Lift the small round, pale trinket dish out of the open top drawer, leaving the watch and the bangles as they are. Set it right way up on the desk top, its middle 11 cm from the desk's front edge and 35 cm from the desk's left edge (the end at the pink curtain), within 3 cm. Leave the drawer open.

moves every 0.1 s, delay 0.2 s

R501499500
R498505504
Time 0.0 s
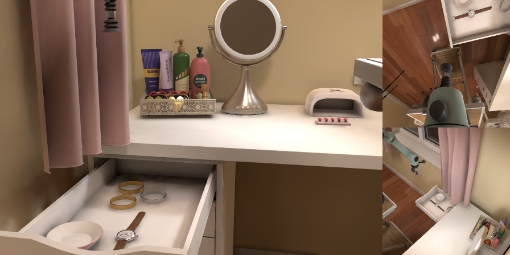C514 R476500381500600500516500599040e528374358

R493515510
R488526516501500501500
R485534519
R484539520501500501500
R485541520502500501500
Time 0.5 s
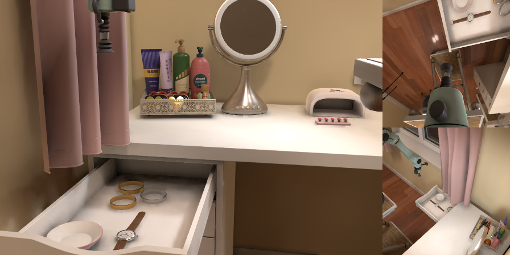C514 R472509386500600501516499599040e521379361

R485543519502500501500
R485544518
R487544518501500502500
R488544517502500502500
R487545516
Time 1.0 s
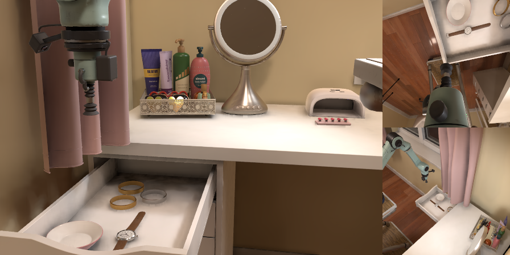C514 R463533397499600503516498599040e502399369

R488546515502500501500
R489546515502500502500
R488545515
R489546515501500501500
R490546514502500501500
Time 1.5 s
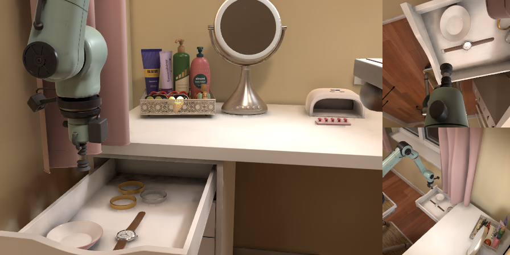C514 R456557405497600505516495599040e490423375

R490543513
R491538512
R493531510500500501500
R495522507
R497514504
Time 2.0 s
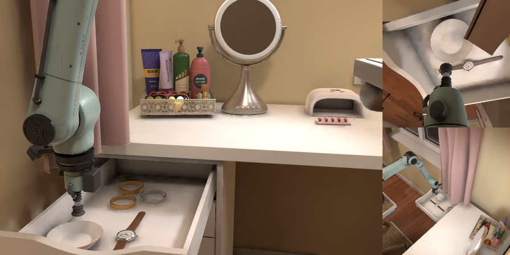C514 R450584413497600507517494598040e484448380

R499507503
R500502502
R501500500
hold
hold
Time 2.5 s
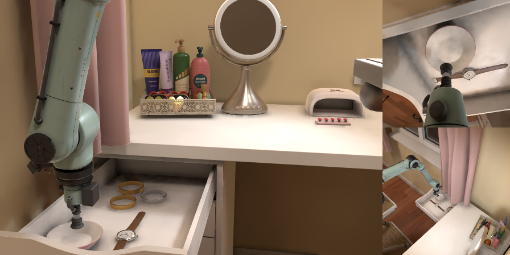C514 R448590415496600507516494598040e484457383

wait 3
R501498499
hold
hold
R500499500
R500503500
R499509501
R498514502
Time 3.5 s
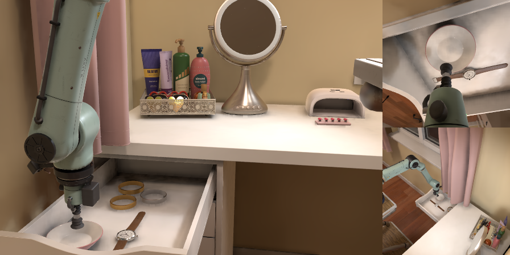C514 R448589415496600507517494598040e484457383

R498517502
R500516501
R500511501
R499507501
R500506500500500500460
